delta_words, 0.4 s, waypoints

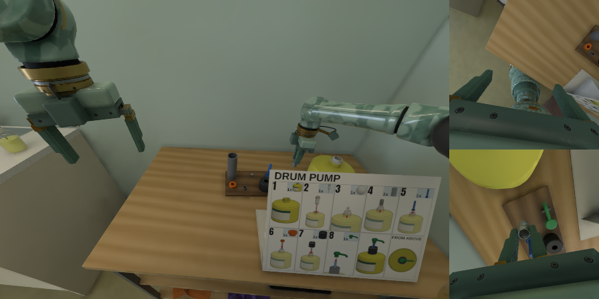R 296 407 464, 1 100 0, -17 0 -99, 21. L -234 184 235, 0 100 0, 96 0 29, 110. Base. Camera 546, 0 61 79, 100 0 0

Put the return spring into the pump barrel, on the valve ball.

R right 124 up 70 near 11 tipnear 1 ccw 5 close 7 L right 0 B500500500
